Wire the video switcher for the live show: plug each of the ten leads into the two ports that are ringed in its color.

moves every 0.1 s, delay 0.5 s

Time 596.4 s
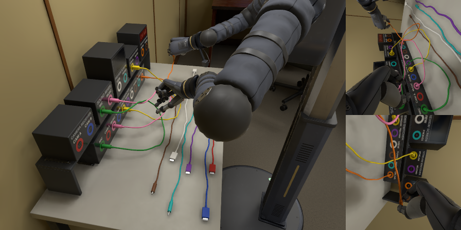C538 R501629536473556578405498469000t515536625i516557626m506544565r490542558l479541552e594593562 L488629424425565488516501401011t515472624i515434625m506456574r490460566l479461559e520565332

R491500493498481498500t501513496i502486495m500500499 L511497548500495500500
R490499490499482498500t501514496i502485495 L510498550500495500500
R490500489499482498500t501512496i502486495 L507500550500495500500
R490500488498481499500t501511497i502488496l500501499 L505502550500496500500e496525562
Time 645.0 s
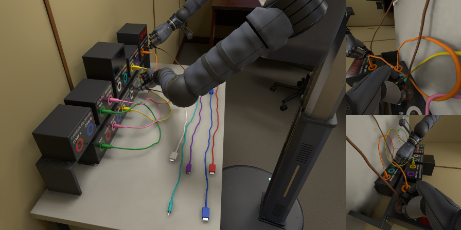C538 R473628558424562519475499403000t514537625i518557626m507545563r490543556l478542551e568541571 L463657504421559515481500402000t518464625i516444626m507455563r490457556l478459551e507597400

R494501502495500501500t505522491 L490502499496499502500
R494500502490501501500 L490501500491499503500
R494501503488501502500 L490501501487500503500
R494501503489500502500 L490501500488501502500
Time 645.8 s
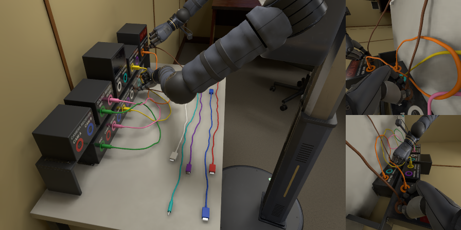C538 R472628558424563515474491404000t514537625i518557626m507545563r490543556l478542551e568542571 L463657504420559511481492402000t519464625i516444626m507455563r490457556l478459551e505596402

R494501499518500497500 L490502496517499498500
R494501500514500498500 L490502496514499498500
R494501502503500499500 L490502498503500500500
R494501503492500501500 L490502500491500503500e479481507
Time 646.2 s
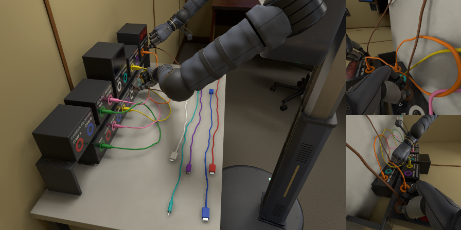C538 R472628558424562516475494403000t515537625i518557626m507545563r490543556l478542551e568543571 L462657504421559514479495402000t520464625i516444626m507455563r490457556l478459551e504594402

R494501503488500502500 L490501501484499504500e469470515
R495501504489501502500 L490501501481499504500
L490502501481499504500
R495501502498500501500 L490502499485499503500
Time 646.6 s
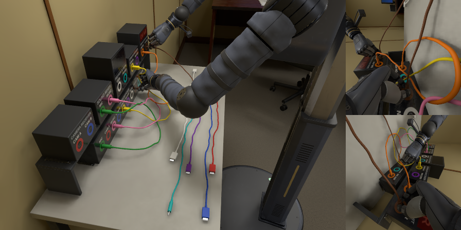C538 R472628558426561529475516404000t516537625i518557626m507545563r490543556l478542551e567538571 L462657503423559527479516404000t519464625i516444626m507455563r490457556l478459551e514604396

L490502497496499501500
L490502496506499499500
L490502496511499498500
L490502496511499498500
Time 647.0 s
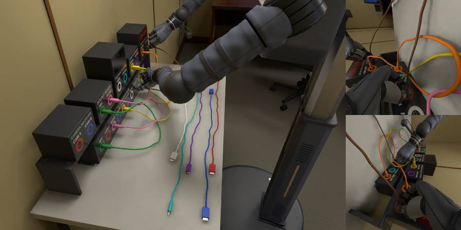C538 R472628558425563520474501403000t515537625i518557626m507545563r490543556l478542551e567540570 L462657504420559514478493403000t521463625i516444626m507455563r490457556l478459551e504594401

hold
L490502497502499500500
hold
hold
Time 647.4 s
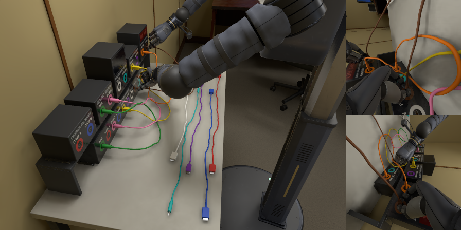C538 R472628558424562520475500403000t515537625i518557626m507545563r490543556l478542551e567541571 L462657504420559513479492403000t520463625i516444626m507455563r490457556l478459551e502592403

L490502499495500502500t499471487i506529486
L490502499490500503500t499470486i506531484
L490502500487501503500t499469485
L490502499488501502500
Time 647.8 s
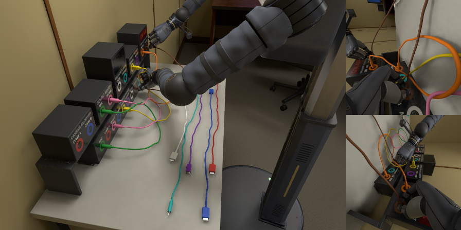C538 R472628558424562520475500403000t516537625i518557626m507545563r490543556l478542551e567541571 L462657504421559517479500402000t520463625i516444626m507455563r490457556l478459551e505596400

L489502497498501500500
L489503496510501498500
L489503495516501497500
L489503495518500497500
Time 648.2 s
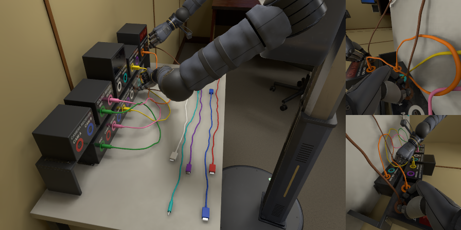C538 R472628558424562520475500403000t516537625i518557626m507545563r490543556l478542551e567541571 L462657504420559513478491403000t520463624i516444626m507455563r490457556l478459551e503593402

L489502496517499497500
L489503497514499498500
L490503499503499500500
L490503500490499503500e477479508
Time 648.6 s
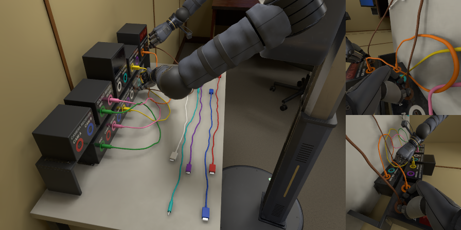C538 R472628558424562520475500403000t516537625i518557626m507545563r490543556l478542551e567541571 L462657504421559518475495403000t521462624i516444626m507455563r490457556l478459551e502592402

L490502501483499504500e465465515
L490502501481499504500e469464521
L490503500482499503500e476468524
L490503499485499502500e484475521
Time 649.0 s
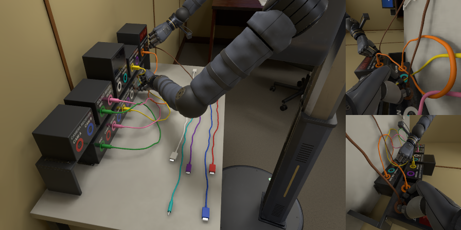C538 R472628558424562520475500403000t516537625i518557626m507545563r490543556l478542551e567541571 L462657503424558530475517405000t521461624i516444626m507455563r490457556l478459551e513603395

L489503497495499501500e495492506
L489504496506499499500e505509491
L490504495511499498500e511517485
L490504495511499498500e513517487
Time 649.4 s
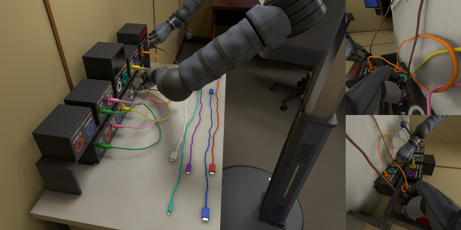C538 R472628558424562520475500403000t516537625i518557626m507545563r490543556l478542551e567541571 L462656504421559517474493404000t523461624i516444626m507455563r490457556l478459551e502592401

Le509511492
L490504497502499499500
Lt496475488i506529485
Lt495480492i505524489
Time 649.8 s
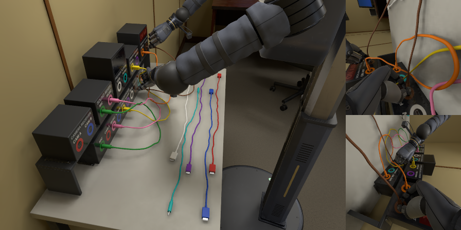C538 R472628558424562520475500403000t515537625i518557626m507545563r490543556l478542551e567541571 L462656504421559516474492404000t524460623i516444626m507455563r490457556l478459551e500589403

Lt494485494i504519492m500501501r500500501l500500501
L491503497t493491497i502513495m500501502l500500502
L492502497t492495498i501509497m500501504r500501503l501501503
L493501496t493494498i502510496
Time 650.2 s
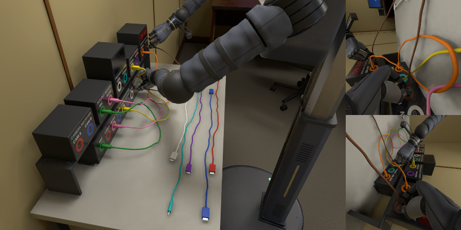C538 R472628558424562520475500403000t515537625i518557626m507545563r490543556l478542551e567541571 L462656504422559521474500403000t524460623i516445626m507455563r490457556l478459551e503593399

L494499496t495493498i502512496r500501502
Lt498497499i501506498m499500502l500500501
L497500498t499497499i501506498r500500501l500500501
Lt499495499i501507498
Lt499501502i500501501m500501506r500501506l500501505
Lt499499501i500503500
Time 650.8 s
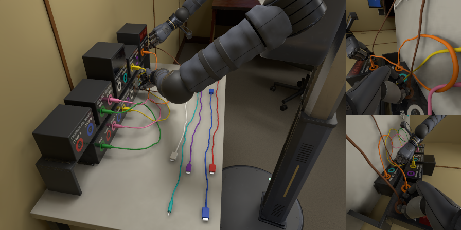C538 R472628558424562520475500403000t516537625i518557626m507545563r490543556l478542551e567540571 L461656503422559521475500403000t517459623i516446625m507456566r490458559l479460554e503593399

Lt499497501i501505499
L498501499t499500500i500499499
L499500499500500500500t500512499i499487498l501500501
L499499500i499484497
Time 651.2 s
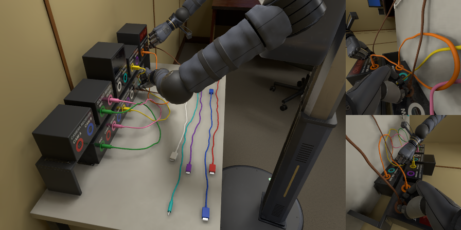C538 R472628558424562520475500403000t516537625i518557626m507545563r490543556l478542551e567540571 L461656503422559520475500403000t516458623i516447625m506456568r490458560l478460555e503593398

Li499487499
Li499496501
Li499502502
hold
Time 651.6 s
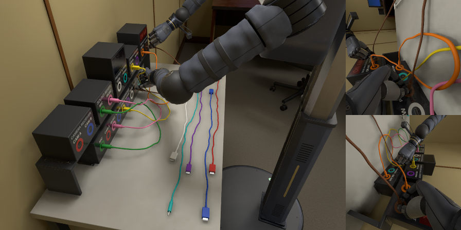C538 R472628558424562520475500403000t516537625i518557626m507545563r490543556l478542551e567540571 L461656503422558520475500403000t515459625i516447626m506457574r490460566l478461559e503593398

L499501500
Lt499501500i500501500
L501503500500499498500
L502505501500498496500
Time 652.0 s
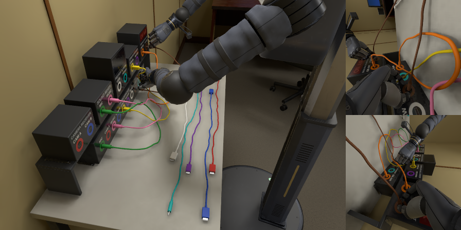C538 R472628558424562520475500403000t516537625i518557626m507545563r490543556l478542551e567540571 L461655503421558520475500403011t515471624i515432624m506457574r490459566l479461560e503593398

L504507501499497495500
L504507501499497495500
L503505501499498496500
L502504501500498498500
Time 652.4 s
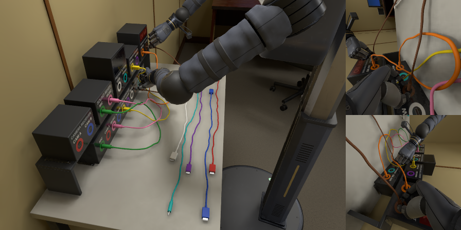C538 R472628558424562520475500403000t516537625i518557626m507545563r490543556l478542551e567540571 L461655503421558520475500403010t515471624i515434626m506457574r490459566l479461560e503593398

L500502501500499499500
L500502500
hold
hold
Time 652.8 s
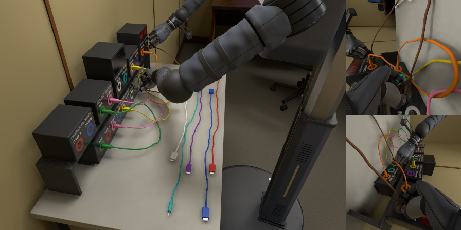C538 R472628558424562520475500403000t515537625i518557626m507545563r490543556l478542551e567540571 L463658503424563516479500402011t515472624i515434626m506457574r490460566l479461560e503593400

hold
hold
L498501500
hold
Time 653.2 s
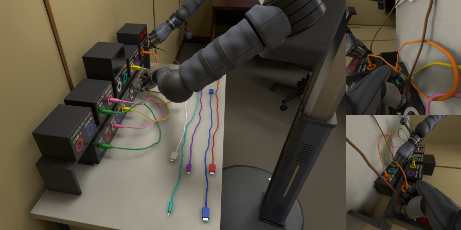C538 R472628558424562520475500403000t515537625i518556626m507545563r490543556l478542551e567540571 L464658503425564515481500402011t515472624i515434626m506457574r490460566l479461560e503593400

L498501501
L498501501
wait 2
L499502500t500496500i500506500
L499502500500499499500
L500502501i501506500
Lt500497501i501506500
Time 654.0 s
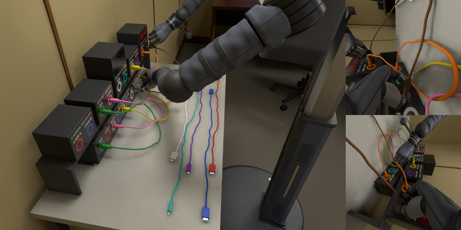C538 R472628558424562520475500403000t515537625i518556626m507545563r490543556l478542551e567540571 L463658503425564515480500402011t515472624i515434626m506457574r490460566l479461560e503593401

L499501500t500497500i501506500
Lt500495500i500506500
Lt501494498i501507498
Lt502481494i504519492m500500498r500500498l500500498
L498500499t503470488i506530485m500500497r500500497
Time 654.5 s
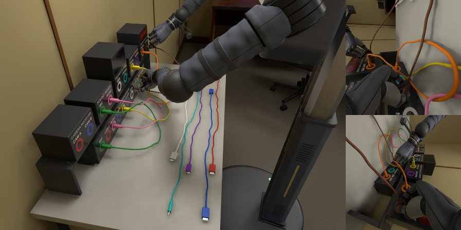C538 R472628558424562520475500403000t515537625i518556626m507545563r490543556l478542551e567540571 L464659503425565514481500402005t515468624i515440626m506457574r490460566l479461560e503593401

L498498499499500500500t504467485i505532482m500500497r500500497l501500497
L497498500495501501500i502531483m500500497r500500497
L494499501491502502500i505531483m500500497r500500497l501500497
L492500502488502502500m500500497r500500497
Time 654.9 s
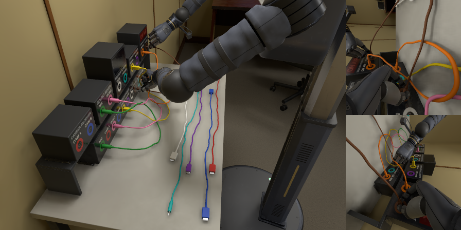C538 R472628558424562520475500403000t515537625i518556626m507545563r490543556l478542551e567540571 L464659503425565514481500402001t515467625i516444627m506457574r490460566l479461560e503593401

L491500501488501502500t505469486m500500497r500500497l500500498
L490500500498500501500m500500497r500500497l500500498
L490500499510499499500e505509488
L490501497517499498500m500499497r500499498l500499498
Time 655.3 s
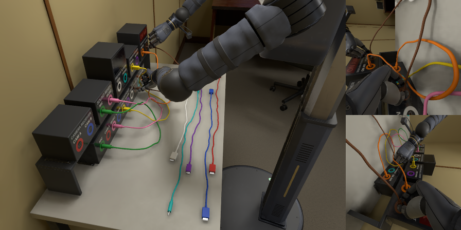C538 R472628558424562520475500403000t516536625i518556626m507545563r490543556l478542551e567540571 L464658503425565513481497402000t513465624i517446626m506457570r490460563l479461557e502592401

L490500498518500497500
L490501497517500497500
L490501498514500498500m500499499r499499499l500499499
L490501499503499501500
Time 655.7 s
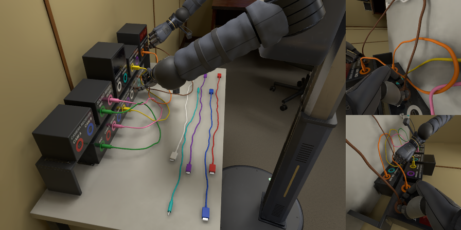C538 R472628558424562520475500403000t515537625i518557626m507545563r490543556l478542551e567540571 L463658503424565507479486403000t515465624i517446626m506457566r490460559l479461554e499587406

L490500501491499503500
L490499502484500504500r500499499l500499499
L490499502481500504500
L489499501482499504500
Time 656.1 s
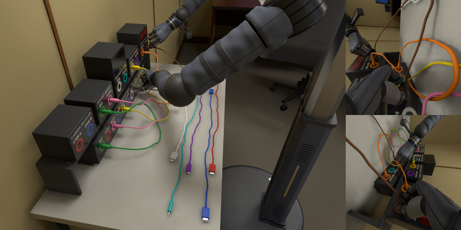C538 R472628558424562520475500403000t515537625i518556626m507545563r490543556l478542551e567541571 L463658503428565523479511403000t514465624i517446626m506456563r491459557l479460552e506597397

L489499501485499504500
L489500499496499502500
L488500498507499499500
L488500497511499498500
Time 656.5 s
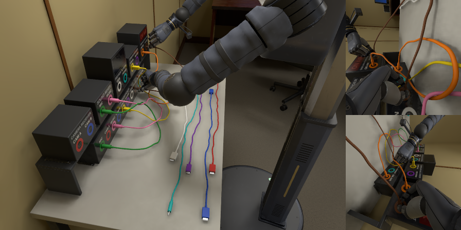C538 R472628558424562520475500403000t515537625i518556626m507545563r490543556l478542551e567541571 L463659503426565519478504402000t515465624i517446626m506455563r490458556l478459551e503593400

L488500497511499499500
L488500497507499500500
hold
hold
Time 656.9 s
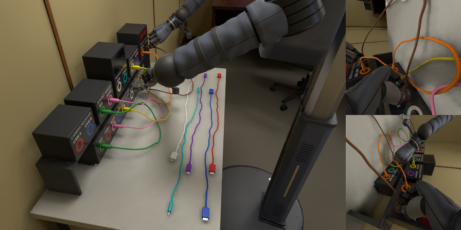C538 R472628558424562520475500403000t515537625i518557626m507545563r490543556l478542551e567541571 L463658504424564507479486403000t516465624i517446626m506455563r490458556l478458551e498586407

L493501499500500500500r500499500e497496501
L497501500t502477491i504522489m500500502r500500502l500501501
L498501500t500493497i500505497m500501503r500502506l501502506
Lt500504500i499492500m500501509r500502508
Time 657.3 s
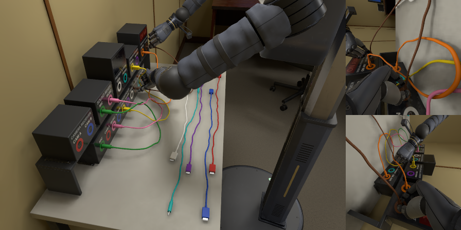C538 R472628558424562520475500403000t515537625i518557626m507545563r490543556l478542551e567541571 L463658503426565516479500402000t516465624i517446626m506455563r490458556l478458551e502591401

L501501499500499500500t500506500i499490500m500501505r500501507l501502506
L506501499500499499500i499490500m500500503l500501504
L510502498500499499500i499495500m500500502r500500502
L510502498t500501500i500499500
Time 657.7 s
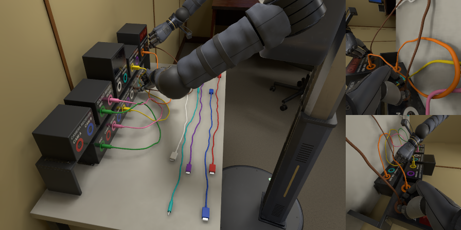C538 R472628558424562520475500403000t515537625i518556626m507545563r490543556l478542551e567540571 L463658503426565516479500402000t515465624i516446626m506455563r490457556l478458551e501591401

L508501499500499500500i500501500m500500502
L505501499m500500502
Li500501500
Lt500499500
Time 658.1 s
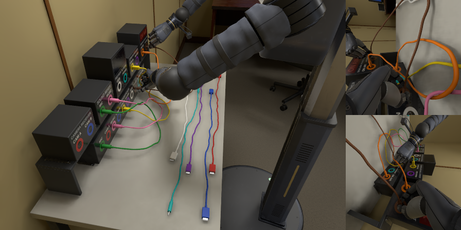C538 R472628558424562520475500403000t515536625i518556626m507545563r490543556l478542551e567540571 L464658503426565516480500402008t515470624i515436625m506456570r490459565l479461558e502591400

Lm500500501
hold
Lt500497500i500504500
L499499501t500496500i500505500
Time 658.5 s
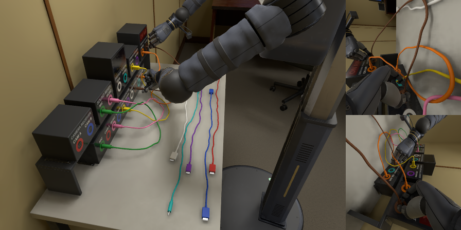C538 R472628558424562520475500403000t515536625i518556626m507545563r490543556l478542551e567540571 L468658502426565515481501402010t515471624i515435625m506456573r490459566l478461559e503593399

L499497501t500496500i500505500
Lt500496500i501505500
Lt500496500i501505500
Lt500496500i501506500
Lt500496500i501506500
L497501501t500499500i500503499
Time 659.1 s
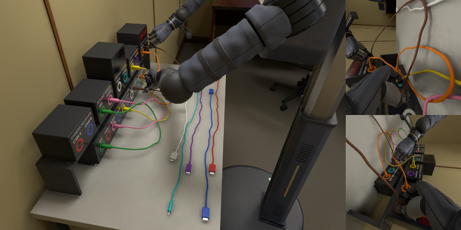C538 R472628558424562520475500403000t515536625i518556626m507545563r490543556l478542551e567540571 L468658502426565515481501402005t515468624i515439626m506456574r490459566l478461559e503593399

L495501501t500490497i501511496m500500499r500500499l501500499
L493501500t501482494i503518493m500500497r500500497l501500497
L492501500t502478492i504522491
L491501499499499500500m500500497r500500497l501500497
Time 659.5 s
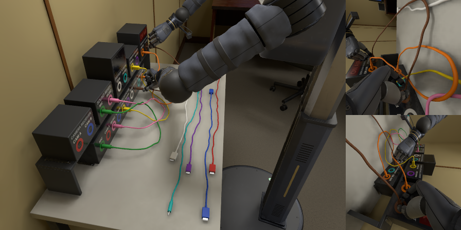C538 R472628558424562520475500403000t515536625i518556626m507545563r490543556l478542551e567540571 L468658502426565515481500402000t515464624i516444626m506456574r490459566l478461559e502592399

L489500499m500500497r500500497
L487500499t501478491m500500497l500500498
L485500498m500500497r500500497l500500498
L484500498498499501500m500500497l500500498
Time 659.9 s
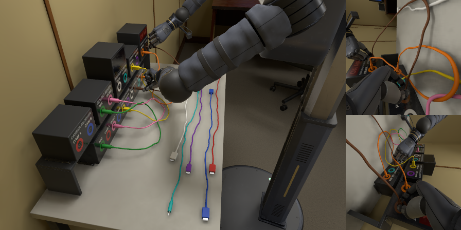C538 R472628558424562520475500403000t515536625i518556626m507545563r490543556l478542551e567540571 L468658502426566515480501402000t516463625i517447626m506456573r490459564l479461558e502592399

L483500498497499502500m500500497r500499497l500499498
L483499499503499501500
L483500498508499500500m500500497l500499499
L486501498500499501500m500499498r499499499l500499499
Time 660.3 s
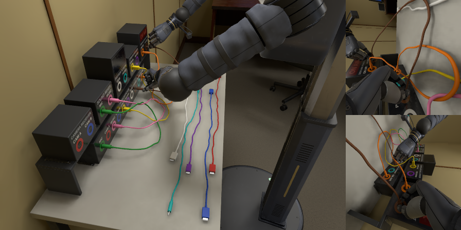C538 R472628558424562520475500403000t515537625i518556626m507545563r490543556l478542551e567541571 L468658502427566515480500402000t516463625i517448626m506456569r490460561l479461555e502592400

L487501499490499503500
L487501500496499502500e492490508
L486501498506498500500m500500499r500499499l500499499
L486501497505498500500
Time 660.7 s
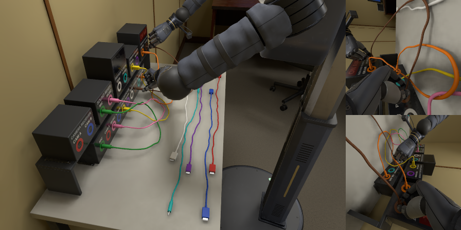C538 R472628558424562520475500403000t515537625i518557626m507545563r490543556l478542551e567541570 L467657502427566515480501402000t516464625i517448626m507456565r490459558l479460552e502591399

L486501497499499501500
L487501498497499501500
Rt503522491i502479491
hold
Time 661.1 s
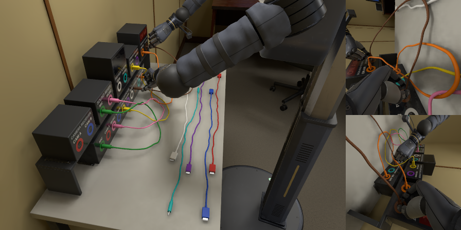C538 R472628558424562520475500403000t515537625i518557626m507545563r490543556l478542551e567541571 L467658503426566514480498402000t516463625i517448626m507455563r490458557l478459551e500590401

hold
R498500501500500500500t503517494i503485494 L493501499t501479492
R500500501t501506498i501495498 L498501500499499500500t500487495i502513494m500500503r500500502l500501501
R500500501t500499500i500501500 L498501500t499502499i499496499m500501506r500501504l501502505
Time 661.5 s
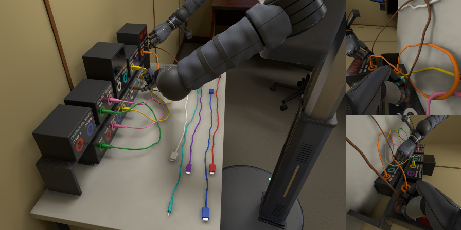C538 R472628558424562520475500403000t515537625i518556626m507545563r490543556l478542551e567541571 L467658502427567515480501402000t516463624i517447626m507455563r490457556l478458551e501591400

Rt500498500i499502500 L498500500500500499500t499512500i498485499m500499508r500501506l500501506
R501499500t500497500i499503500 L502497499t499514500i498484499m500500505r500501504l501501507
R503499499t500496500i499504500 L509493498m500500503
R506499499t501490500i499511500m500499505r500500503l501498504 L517485497t500504500i500495500m500500502r500500502l501501503
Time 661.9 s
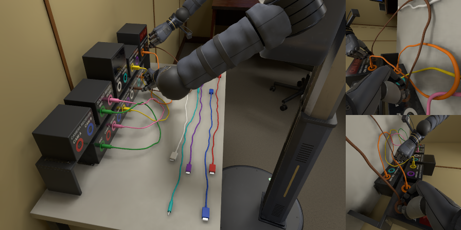C538 R472628558424562520475500403000t514536625i516556626m507545563r490543556l478542551e568540571 L467658502427566515481501402000t516463624i517447626m507455563r490457556l478458551e501591400

R509498498500501500500m500499504r500499504l500499503 L524475496i500499501m500500502r500500502
R513497497500503500500i500506499m500499507r500498507l501498505 L529467495r500500502
R516496496500504500500m500500504l500499503 L533463494i500501500m500500502r500500502
R519495496500505500500m500501504r499501503 L535462493e493489492
